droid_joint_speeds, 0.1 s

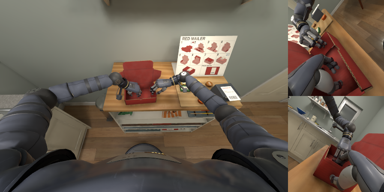R joints 42 29 -50 66 118 -74 -86, 509 -77 927, -14 50 -86, -8 86 51, 18, tips 16 30 123, 24 63 125, 6 64 124, -10 43 57, -22 42 52. L joints 61 37 -85 94 74 -47 -34, 509 71 902, 17 10 -98, -9 99 9, 30, tips 15 -26 125, 24 -74 126, 6 -68 125, -10 -40 66, -22 -39 60. Torso joints 797. Base. Head 0 57. Camera 114 -1 1496, 55 0 -84, 0 -100 0

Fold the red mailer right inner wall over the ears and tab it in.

[0.08, -0.02, -0.17, -0.05, -0.08, 0.09, 0.03, 0.81, 0.003, -0.012, 0.002, 0.002, 0.012, -0.001, 0.000, 0.000, 0.000, 0.006, -0.019, 0.022, 0.001, -0.011, 0.017, -0.01, -0.03, 0.00, -0.06, 0.02, 0.01, -0.04, 0.59, 0.000, 0.000, 0.000, -0.003, 0.014, 0.003, 0.000, 0.000, 0.000, 0.000, 0.000, 0.000, 0.000, 0.000, 0.000, 0.009, 0.000, 0.000, 0.00, 0.00, 0.00]
